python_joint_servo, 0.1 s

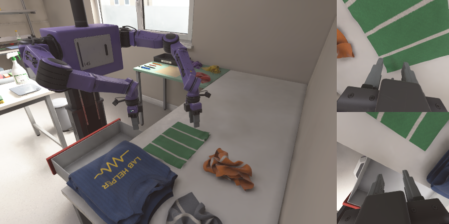R joints 88 17 64 108 -84 -77 76, 379 0 859, 8 1 -100, 67 -74 5, 44. L joints 89 26 65 68 -67 -71 -64, 625 179 879, 13 1 -99, -80 59 -10, 44. Torso joints 819. Base. Camera 1010 -548 1416, -52 69 -50, 79 61 0
right.servo_j([1.537, 0.294, 1.115, 1.887, -1.468, -1.346, 1.326])
right.gripper.move(0.044)
left.servo_j([1.553, 0.458, 1.133, 1.182, -1.171, -1.246, -1.118])
left.gripper.move(0.044)
torso.move(0.819)
base.move(0.000, 0.000, 0.000)

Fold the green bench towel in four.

right.servo_j([1.526, 0.223, 1.145, 1.773, -1.433, -1.363, 1.416])
left.servo_j([1.526, 0.419, 1.163, 1.147, -1.221, -1.236, -1.253])
torso.move(0.817)
